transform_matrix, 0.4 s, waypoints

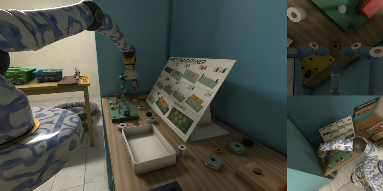R 494 461 43, 6 4 -100, -17 99 3, 30, tips 0 -23 133, 20 11 133, -20 12 133. Base. Camera 281 -360 280, 32 90 -29, 94 -33 1
matrix: -0.984 -0.169 0.064 0.494 -0.166 0.985 0.041 0.461 -0.070 0.029 -0.997 0.043; gripper: 0.030; thumb: 0.000 -0.023 0.133; index: 0.020 0.011 0.133; middle: -0.020 0.012 0.133
base: 0.000 0.000 0.000

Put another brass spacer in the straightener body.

matrix: -0.984 -0.168 0.064 0.497 -0.166 0.985 0.041 0.462 -0.070 0.029 -0.997 -0.002
